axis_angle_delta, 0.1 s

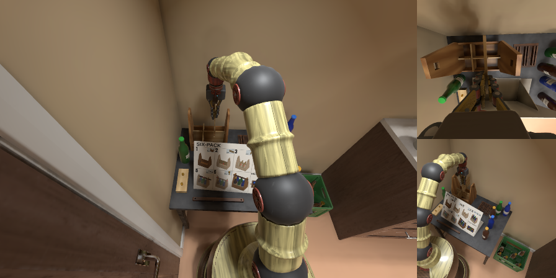R 736 19 1063, -1 0 -100, -20 -98 0, 5. Base. Camera 54 179 1764, 59 -11 -80, -18 -98 0

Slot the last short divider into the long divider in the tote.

position: 0.0 -0.1 -4.4; rotation: 0.39 -0.91 0.12 0.4; gripper: 0.0
base: 0.0 0.0 0.0
